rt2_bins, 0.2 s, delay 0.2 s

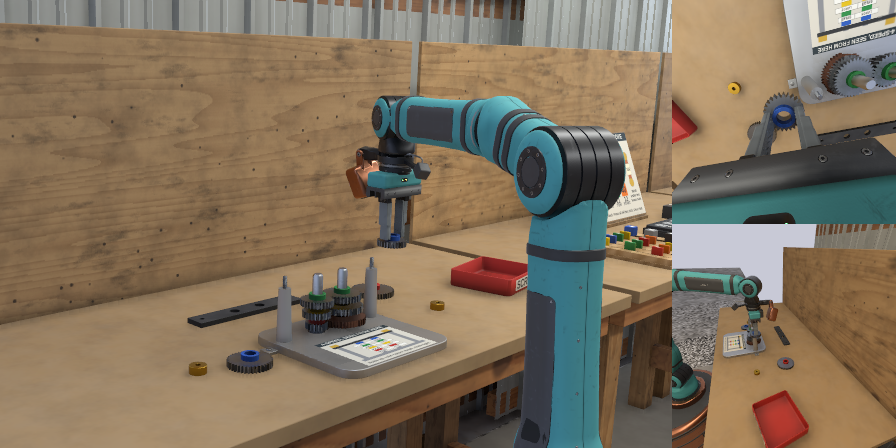R 577 -261 175, 0 0 -100, 4 100 0, 30. Camera -459 1051 525, 66 -73 -20, -74 -67 3

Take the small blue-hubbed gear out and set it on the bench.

0 128 121 93 128 128 128 254
